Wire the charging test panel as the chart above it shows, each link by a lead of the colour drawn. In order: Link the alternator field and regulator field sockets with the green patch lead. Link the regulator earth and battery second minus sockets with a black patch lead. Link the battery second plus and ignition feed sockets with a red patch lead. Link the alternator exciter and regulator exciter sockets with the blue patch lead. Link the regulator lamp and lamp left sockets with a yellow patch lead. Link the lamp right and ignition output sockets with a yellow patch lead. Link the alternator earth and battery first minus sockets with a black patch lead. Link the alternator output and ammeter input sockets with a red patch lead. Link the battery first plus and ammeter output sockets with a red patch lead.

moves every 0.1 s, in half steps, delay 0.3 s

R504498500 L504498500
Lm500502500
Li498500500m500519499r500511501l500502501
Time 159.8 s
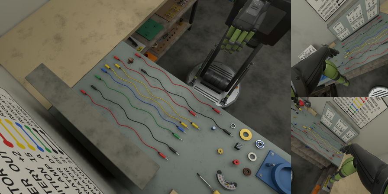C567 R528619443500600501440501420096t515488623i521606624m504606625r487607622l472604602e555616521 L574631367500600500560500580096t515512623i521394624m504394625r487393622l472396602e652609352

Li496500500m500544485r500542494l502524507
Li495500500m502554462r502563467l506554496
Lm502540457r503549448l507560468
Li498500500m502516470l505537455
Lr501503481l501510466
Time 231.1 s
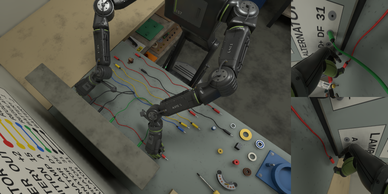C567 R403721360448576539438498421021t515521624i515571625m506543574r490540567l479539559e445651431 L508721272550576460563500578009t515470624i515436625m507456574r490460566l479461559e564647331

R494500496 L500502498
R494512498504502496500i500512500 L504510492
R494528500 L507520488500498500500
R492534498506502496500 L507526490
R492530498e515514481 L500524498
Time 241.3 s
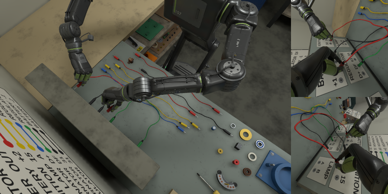C567 R418679351458577453575501434001t516535624i516558627m506544564r490542558l478541553e433638461 L454677316460578452576500436001t514465625i516442625m506456566r490458558l478459553e565635331

R502498500502494500500 L500496502500496502500e494492504
R500498498504490498500 L498496502498492502500
R498498494504492496500
R496496494 L502498500500496500500
R498498494500500500500e503498484 L500498500500494502500
R498496496e503496488 L498496502500490502500
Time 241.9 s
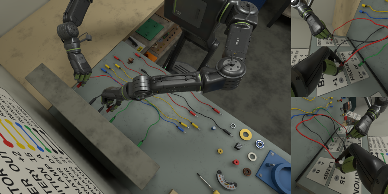C567 R417679350461579452578502438001t516535624i516558627m506544564r490542558l478541553e433639459 L454677316461578450579500438001t514465625i516442625m506456566r490458558l478459553e564632331

R500496498
R502498500
hold
hold
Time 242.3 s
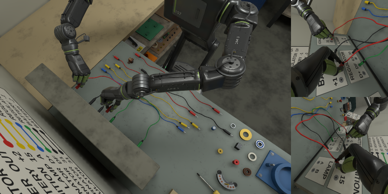C567 R416679349461579453578501438001t516535624i516558627m506544564r490542558l478541553e434639457 L453677316463578449582500442001t514465625i516442625m506456566r490458558l478459553e564631332

Lt503491497i501507498
hold
hold
L502498500t501492498
L502498498500498498500
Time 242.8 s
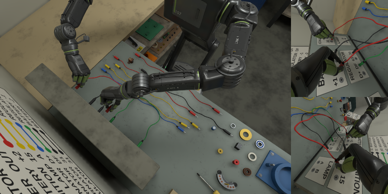C567 R416680348461579453578501438001t516535624i516558627m506544564r490542558l478541553e434639456 L453677316463578449582500442001t514465625i516442625m506456566r490458558l478459553e563630332

L500498496
L496496494
L498498494
L498498496
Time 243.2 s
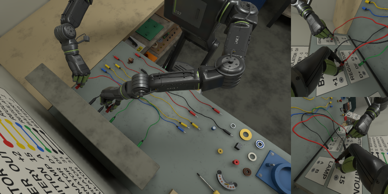C567 R416680349461579453578501438001t516535624i516558627m506544564r490542558l478541553e434639456 L453677316464578449582500443001t515464625i516441626m506456566r490458558l478459553e563630332

hold
L500496496t500491497i502509497
Lt500490497i502511497m500499499r500499499l500499499
Lt500488496i502512496m500499498
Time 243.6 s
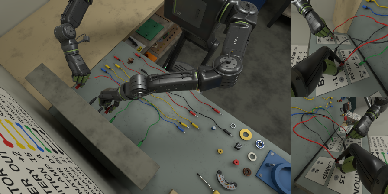C567 R416680349461579453578501438001t516535624i516558627m506544564r490542558l478541553e434639456 L452677315465578449582500443000t516464625i516441626m506456566r490458558l478459553e561631333

Lt499487496i501513495r500499498l500499498
Lt499486496i502514495m500500498
L504498498t499485495i502515495
L508498502
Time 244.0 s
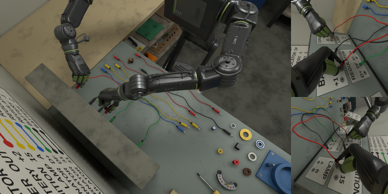C567 R416679349461579453578501438001t516535624i516558627m506544564r490542558l478541553e434639456 L451677315465578449582500443000t516464625i516442626m506455565r490457557l478458552e561632333

L510498505
L510498505500508500500t500487496i502513495
L510496503500514502500t501492498i501509497
L510496503500516502500t501493498i501508497m500500501r500500501l501501501
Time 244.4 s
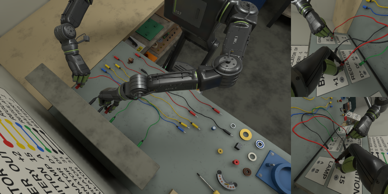C567 R416680349461579453578501438001t516535624i516558627m506544564r490542558l478541553e434639456 L452677315465578449582500443000t515464625i516442626m506455563r490457556l478458551e562631333

L510498501500516500500t502492498i501507498m500500502r500501501
L504498498500510500500r500501501
L500498496l500500501
L496496496
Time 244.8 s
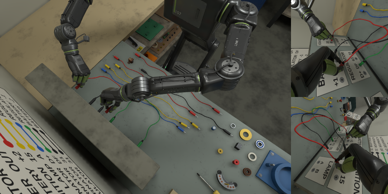C567 R416680349461579453578501438001t516535624i516558627m506544564r490542558l478541553e434639456 L453677315460578452577500436001t513465625i516442626m506455563r490457556l478458551e564634331

L498498498
L500498498
L500498496
L500498498
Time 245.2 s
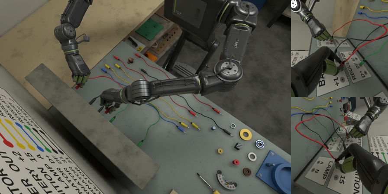C567 R416680348461579453578501438001t516535624i516558627m506544564r490542558l478541553e434639456 L452677314458578453574500433001t514464625i516441626m506455565r490458557l478459552e563636331

L500498500
hold
hold
hold
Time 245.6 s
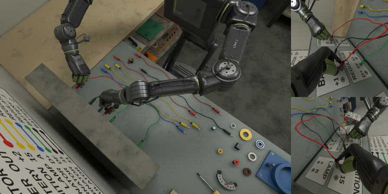C567 R416679349461579453578501438001t516535624i516558627m506544564r490542558l478541553e434639456 L452677314458578453574500433001t515464625i516441626m506455565r490458557l478459552e562637332

R502496498t501510497i501490497m500500501 L502496498500498500500i502509497m500500501r500500501
R498496496 L500494498t500491497i502510496
R496498494m500500499r500500499l501501499 L496496496502498500500t500490497i502511496m500500499r500499499l501500499
R496498494t501511497 L496500494t500488496i502512496
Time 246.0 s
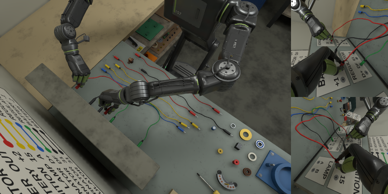C567 R416679349461579453578501438001t516535624i516558627m506544565r490542558l478541553e434639456 L452677314458578453574500433001t515464625i516441626m506455565r490458557l478459552e562637332

R494498494t501512496i502488496m500501498r499501498 L496500492500500500500t500485495i502513495m500500498
R494500494t500514495i502486495l500500499 L497500490t500484494i502515494l500499499
R494500494t500515494i503484494 L496500492t499483494i502517494r499500499
R494500494t500517494i503482494 L496500494t500481493i503519493
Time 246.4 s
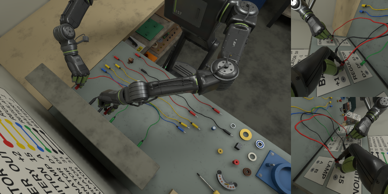C567 R415679348461579453579501438000t516536624i516558627m506544564r490542557l479542552e434639455 L451677313459578454575500434000t516464625i517442626m506455564r490457557l479459552e560637333

R496500496t500518493i503480492
Rt501519493i504479492 Li501519492
Rt501518493i504479492 L502500498
hold
